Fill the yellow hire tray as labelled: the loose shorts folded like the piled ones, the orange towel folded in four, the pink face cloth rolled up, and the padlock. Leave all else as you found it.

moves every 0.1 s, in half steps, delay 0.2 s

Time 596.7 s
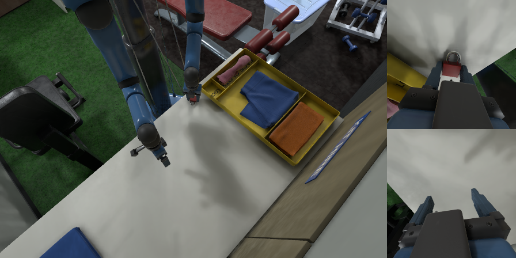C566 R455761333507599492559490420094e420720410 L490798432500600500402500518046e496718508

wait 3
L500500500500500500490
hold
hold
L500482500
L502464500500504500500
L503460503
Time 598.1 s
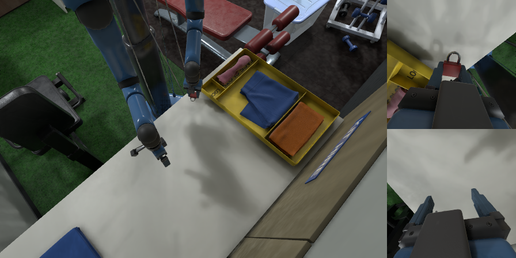C566 R455761333507599492559490420094e420720410 L492786432500600500403500523039e495717512

L537476517500520500500
L546478521500522500500
L550484522500522500500
L548490522500522498500
L544494521500522498500
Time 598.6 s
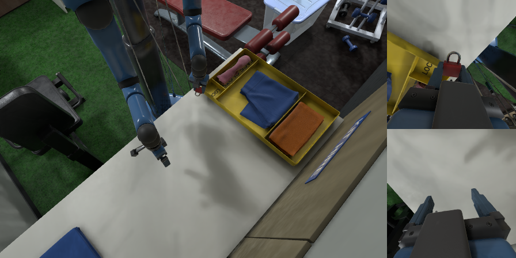C566 R455761334507599492559490420094e420720410 L504780438499600500410500543039e490716516

L538498520500520500500
L537502517500520500500
L537504517500520498500
L537508517500520498500
L535510517500520500500
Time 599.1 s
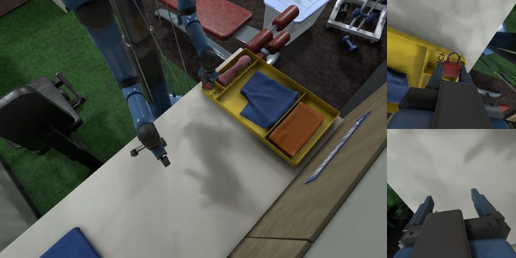C566 R455761333507599492559490420094e420720410 L515781443500600500420500560039e484715516

L535512517500520500500
L531514516500520498500
L518510511500512498500
hold
hold
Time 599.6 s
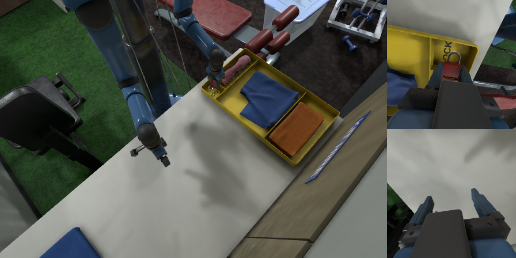C566 R455761333507599492559490420094e420720410 L522784447500600500430500571039e479716514

L500498500
L500502500
L502516499
L502528499
L500532500
L500530502
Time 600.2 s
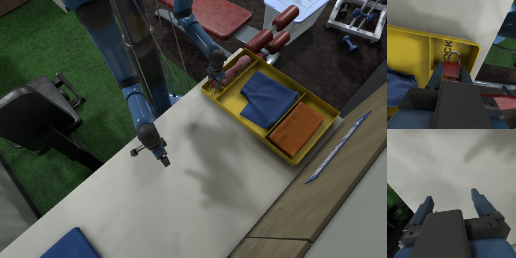C566 R455761334507599492559490420094e420720410 L522786446500600500430500571039e480716513

L500526502
L500522500
L500516500
L500514500
L500510500
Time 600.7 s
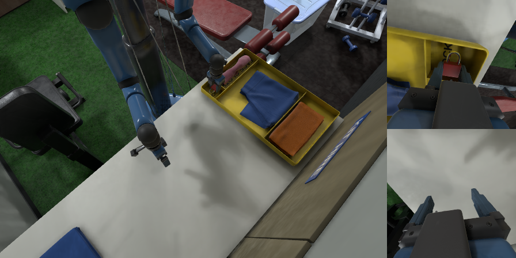C566 R455761333507599492559490420094e420720410 L522794447500600500429500571039e480716512

L500508500
hold
hold
hold
L500500500500500500517
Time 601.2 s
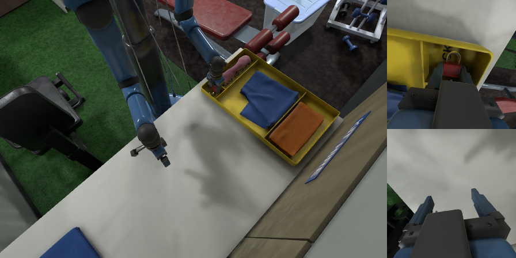C566 R455761333507599492559490420094e420720410 L522797447500600500429500571039e481716511

hold
hold
hold
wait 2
L500492500
L500482500
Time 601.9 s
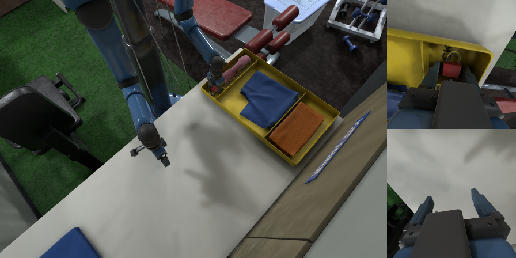C566 R455761333507599492559490420094e420720410 L522797447500600500429500571056e481716511

L498468500
L498454500
L500446502
L500446502
L497450497500498500506
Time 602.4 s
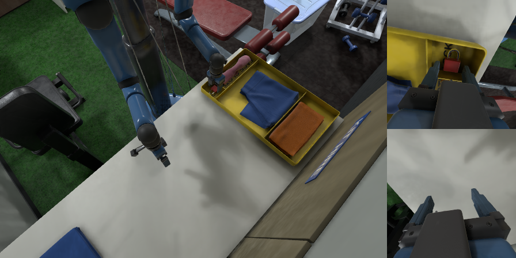C566 R455761333507599492559490420094e420720410 L522787446500600500430500571056e480716513

L494456492498496500500
L491460486498494500512
L487460478498492500500
L481462469498492500519
L474464463498492500500
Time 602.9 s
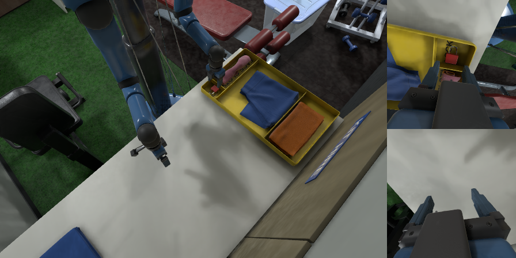C566 R455761334507599492559490420094e420720410 L520775444501600499427501568060e481716514

L470464456499492498506
L467464451499494498500
L464464444498494500506
L459466439498492500500
L454468433500492500507
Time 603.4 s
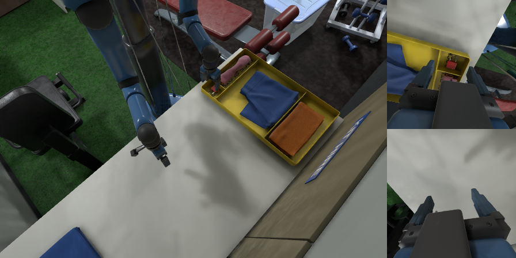C566 R455761334507599492559490420094e420720410 L513765433503600497422504563087e489718509

L453468431498492500500
L464476446
L481490475500498502500
L495498495
hold
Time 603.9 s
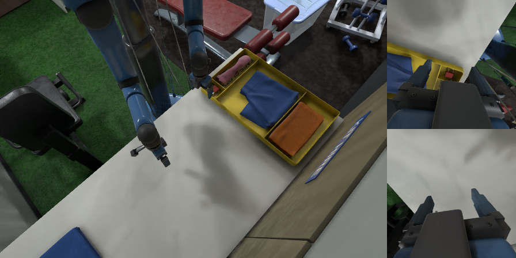C566 R455761333507599492559490420094e420720410 L502758416504600497419505558094e494720495

hold
hold
hold
hold
hold
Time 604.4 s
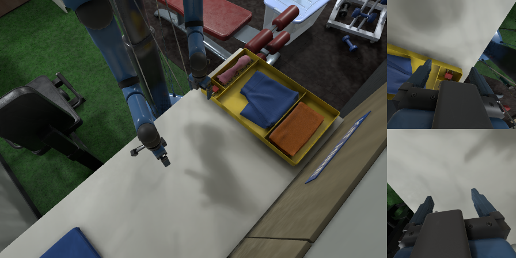C566 R455761334507599492559490420094e420720410 L502758416503600497418505558094e494720495

hold
hold
hold
hold
hold
